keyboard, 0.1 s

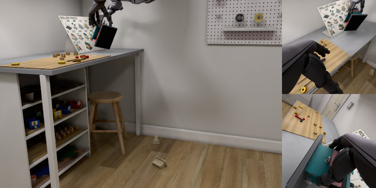R -274 9 2142, -10 99 -10, -73 -14 -66, 66, tips 16 -1 125, 24 86 125, 5 74 125, -13 76 121, -38 95 107. L -210 -16 1609, 30 91 30, 75 -3 -66, 96, tips 15 12 123, 26 -105 124, 5 -106 125, -16 -106 122, -40 -102 103. Base. Camera 998, 0 24 97, 100 1 0

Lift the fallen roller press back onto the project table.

R> a1 q3 x15
